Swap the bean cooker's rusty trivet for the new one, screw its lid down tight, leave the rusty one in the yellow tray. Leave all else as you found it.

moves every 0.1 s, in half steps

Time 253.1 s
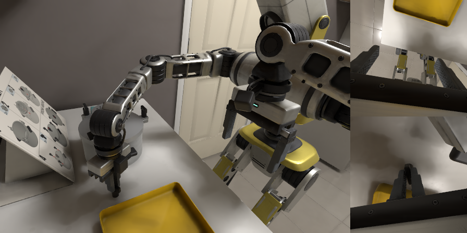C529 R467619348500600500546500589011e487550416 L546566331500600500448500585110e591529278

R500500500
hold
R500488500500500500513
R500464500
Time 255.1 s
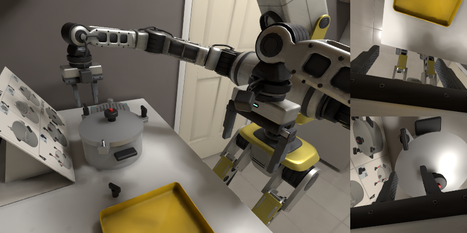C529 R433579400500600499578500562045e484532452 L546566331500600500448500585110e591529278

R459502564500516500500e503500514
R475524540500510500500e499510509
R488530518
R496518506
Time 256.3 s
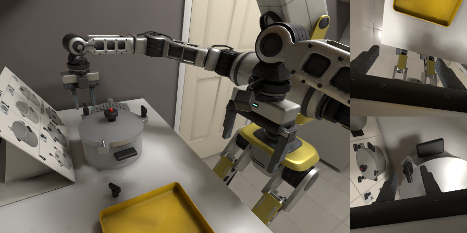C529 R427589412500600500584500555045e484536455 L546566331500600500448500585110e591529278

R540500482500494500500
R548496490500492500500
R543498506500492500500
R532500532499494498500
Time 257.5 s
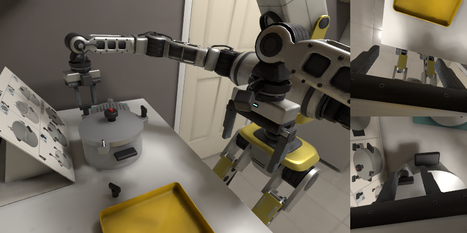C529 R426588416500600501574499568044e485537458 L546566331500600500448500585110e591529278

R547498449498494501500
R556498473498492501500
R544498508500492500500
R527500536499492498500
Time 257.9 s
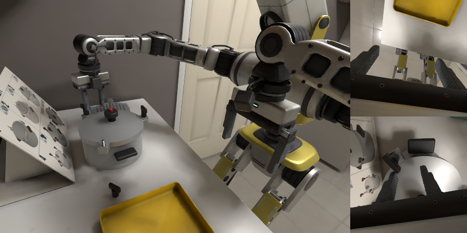C529 R435588413499600500570500572045e486537463 L546566331500600500448500585110e591529278

R509500556499492498500
R476500559500494500500e506496519
R446500547500494500500
R442500521502494499500
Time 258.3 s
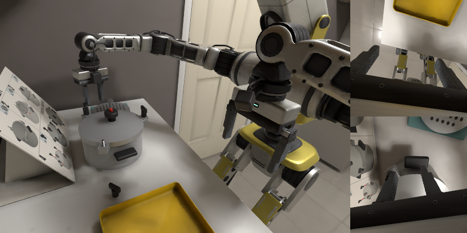C529 R431588422500600500566501575045e487537467 L546566331500600500448500585110e591529278

R453500491500492500500
R472500462500492500500
R491500445501494502500
R526500447501494502500
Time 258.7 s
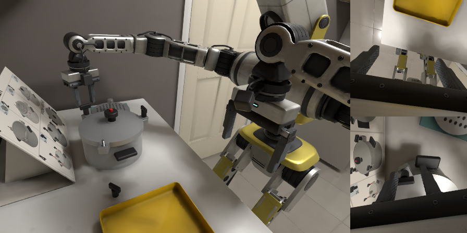C529 R425588416500600500562500579045e484537457 L545566331500600500448500585110e591529278

R555500461500492500500
R559498485500492500500
R544498513500492500500
R523500541499492498500
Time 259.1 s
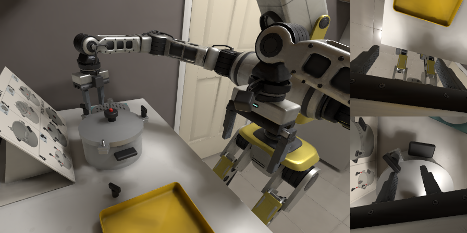C529 R435588414499600500557500582045e486536464 L546566331500600500448500585110e591529278

R501500558499492498500
R466500554500494500500
R437500538500494500500
R438500512502494499500
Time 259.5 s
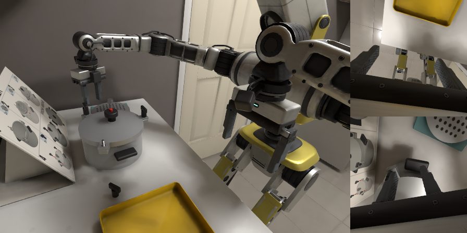C529 R427588424500600500552500585045e487537466 L546566331500600500448500585110e591529278

R457500483500492500500
R479500459501492502500
R500500446501494502500
R536500456500494500500
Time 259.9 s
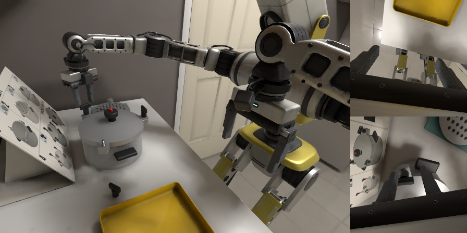C529 R424588416500600500548500588044e484537456 L545566331500600500448500585110e591529278

R560500472500492500500
R526500485
R474500489
R467504492
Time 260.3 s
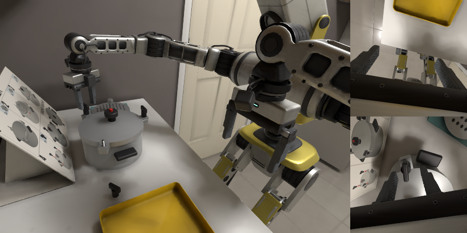C529 R426588412500600500545500589045e484537456 L546566331500600500448500585110e591529278

hold
hold
R500498500498500501460
R500500500500500500460
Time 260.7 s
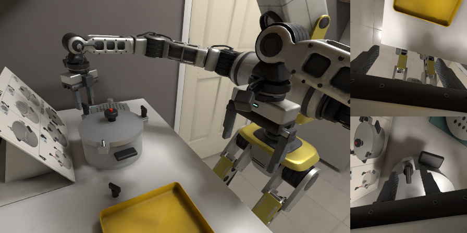C529 R426588412500600500545500589027e484537455 L546566331500600500448500585110e591529278

R500500500500500500460
R500500500500500500488
hold
R500496500
R500494500
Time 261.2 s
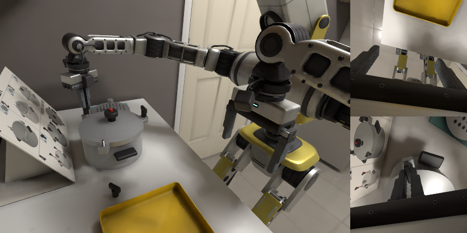C529 R426588412500600500545500589009e484537455 L546566331500600500448500585110e591529278

hold
R500498500
hold
hold
R500478500
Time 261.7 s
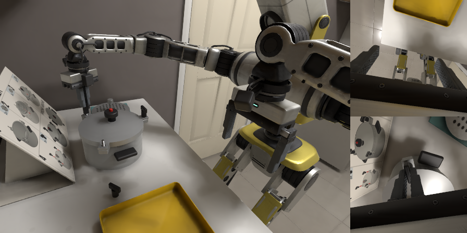C529 R426587412500600500545500589009e484537455 L546566331500600500448500585110e591529278

R501458502e503476497
R507452508500504500500
R517464517500508500500
R530496533500514500500
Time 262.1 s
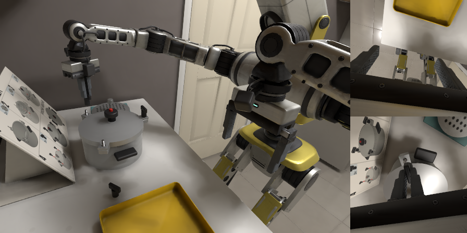C529 R428578414500600500549500587009e485533457 L546566331500600500448500585110e591529278

R545524549500520500500
R558544559500524500500
R561550562499526498500
R562552564499526498500
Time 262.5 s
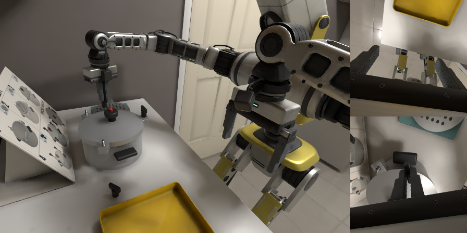C529 R439586425499600500562500579009e491537475 L546566331500600500448500585110e591529278

R561554562499526498500
R557560557501524497500
R550570551502522499500
R540580540500516500500
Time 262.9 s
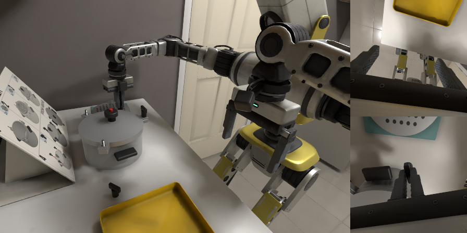C529 R452601439500600500576500565009e500542490 L546566331500600500448500585110e591529278

R530586531500512500500
R518580519500508500500
R507566508
R503546501
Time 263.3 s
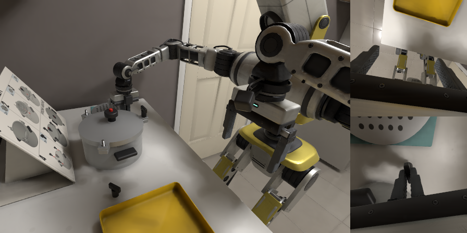C529 R455617442500600500579500562009e504546494 L546566331500600500448500585110e591529278

R500528500
R500512500
hold
hold
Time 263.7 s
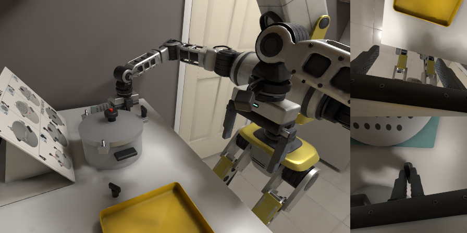C529 R455620442500600500579500562009e503547493 L546566331500600500448500585110e591529278

R500500500500500500523
hold
hold
hold
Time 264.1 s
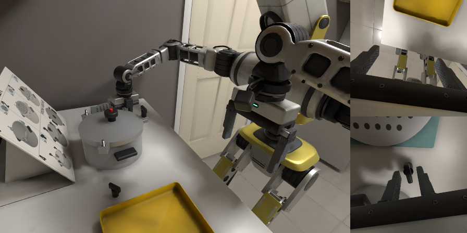C529 R455620442500600500579500562032e503547493 L546566331500600500448500585110e591529278

R500488500500500500513
R500466500
R503440497e505486507
R507418491e506482504
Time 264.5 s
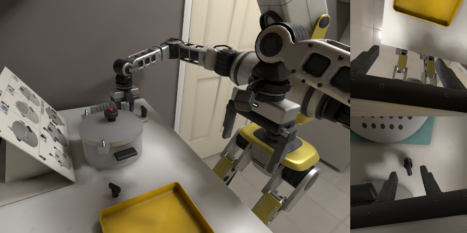C529 R456610442500600500579500562045e504545494 L545566331500600500448500585110e591529278

R517410478500502500500e503482501
R531414464500506500500
R545426450499506498500
R556440439501508497500
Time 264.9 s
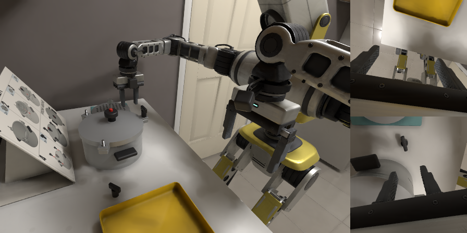C529 R463593433500600500581500559045e504542494 L546566331500600500448500585110e591528278

R561452431502508499500
R564458427500508500500e474480467
R560464433499508498500e477474470
R551470443499508498500e479476468
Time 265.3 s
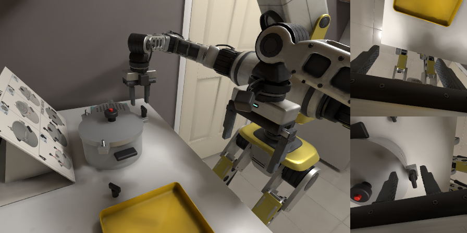C529 R476584419500600500584500554045e499538488 L546567331500600500448500585110e591529278

R534480461e483486474
R516492481
hold
R500500500
hold
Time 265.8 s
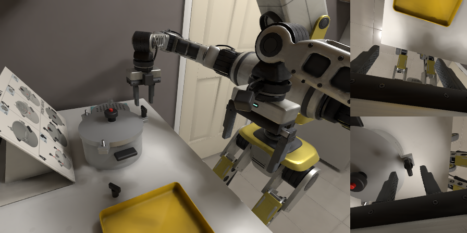C529 R480583415500600500585500553045e497536484 L546566331500600500448500585110e591529278

R498508501
R499524503500496500500
R499530503500494500500
R499526503
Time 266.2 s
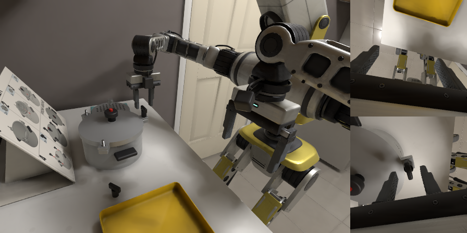C529 R479586415500600500584500554045e497537485 L546566331500600500448500585110e591529278

R513516495500498500500
R533506485500496500500
R545500484500492500500
R546498497500492500500
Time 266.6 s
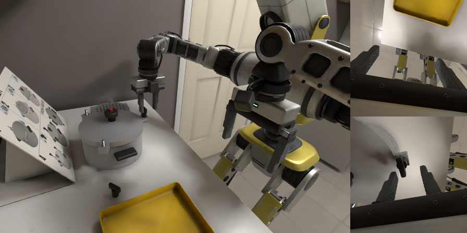C529 R484588413500600500583500556045e496538484 L546566331500600500448500585110e591529278

R538500519500492500500
R528500545500492500500
R502500559500492500500
R466500561499494498500
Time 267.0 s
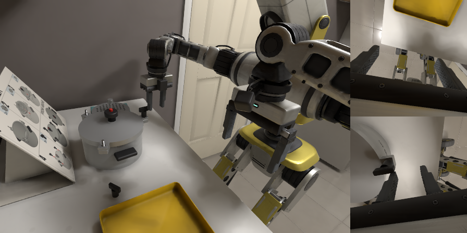C529 R490588419499600500579501561045e502540492 L546566331500600500448500585110e591529278

R446500543501494497500
R446500515502494499500
R460498481501492502500
R472498455501494502500
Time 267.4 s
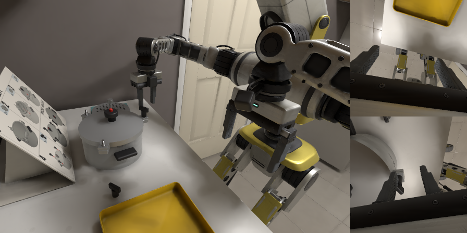C529 R481588425501600500576499566044e503541493 L546566331500600500448500585110e591529278

R499498444501494502500
R536500445500492500500e473482465
R555500465498492501500
R553498492498492501500
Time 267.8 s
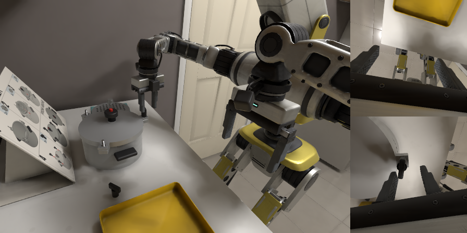C529 R485588414500600500571500570045e497538485 L546566331500600500448500585110e591529278

R535500523500492500500
R521500548499492498500
R493500559499494498500
R459500555500494500500
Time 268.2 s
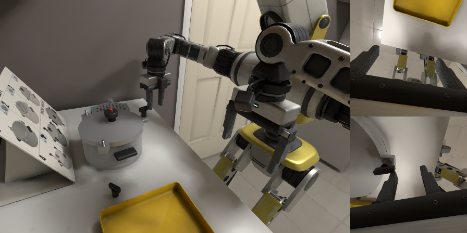C529 R489588422500600499567501574045e503540493 L546566331500600500448500585110e591529278

R440500534502494499500
R445500507502492499500
R463500476500492500500
R479500452501494502500
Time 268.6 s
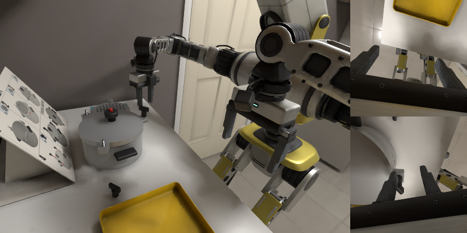C529 R479588425501600500563500578044e502540492 L546566331500600500448500585110e591529278

R508500445501494502500
R544500453500492500500
R561498474498492501500
R552498501500492500500
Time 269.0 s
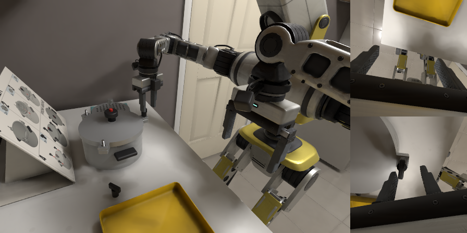C529 R485588415500600500559500581045e497539486 L546566331500600500448500585110e591529278

R531500529500492500500
R512500551499492498500
R484500558500494500500
R450500548500494500500
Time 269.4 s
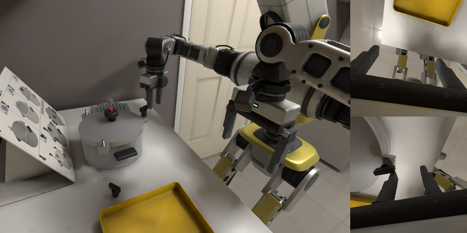C529 R488588424500600499554501584045e504541494 L546566331500600500448500585110e591529278

R436500523502494499500
R443500497502494499500e484486482
R467500470500492500500e473482470
R489498451501492502500
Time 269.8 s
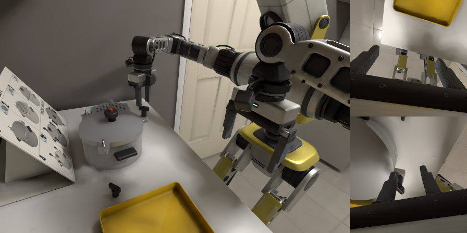C529 R477588424501600500549500587044e502540491 L546566331500600500448500585110e591529278

R519500450501494502500
R553500466499494503500
R546500482498494501500
R496500489
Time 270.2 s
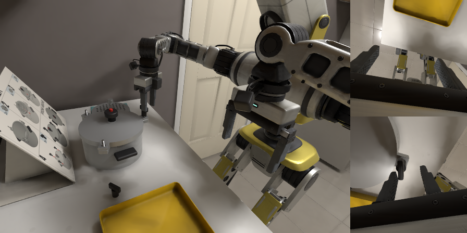C529 R484587417499600500545500589045e498538487 L546566331500600500448500585110e591529278

R464502491
hold
R496500500
hold
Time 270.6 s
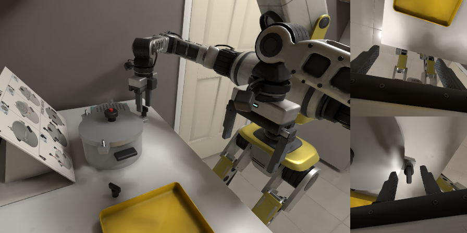C529 R479588415500600500545500589045e497538485 L546566331500600500448500585110e591529278

R498500501500500500460
R500500500500500500460
R500500500500500500460
hold
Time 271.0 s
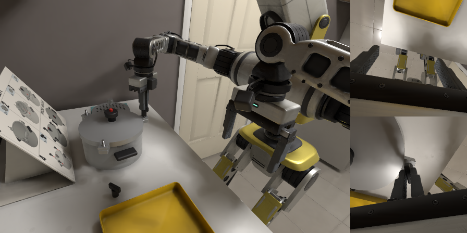C529 R479588415500600500545500589009e497538485 L546566331500600500448500585110e591529278

hold
hold
R500498500
R500494500
R500494500
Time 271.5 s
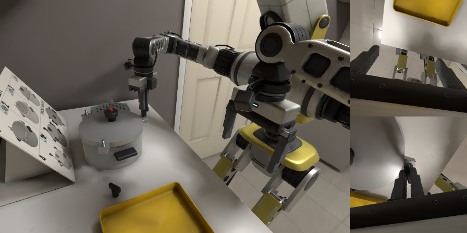C529 R479587415500600500545500589009e497538485 L546566331500600500448500585110e591529278

hold
hold
R500476500
R501454502500498500500
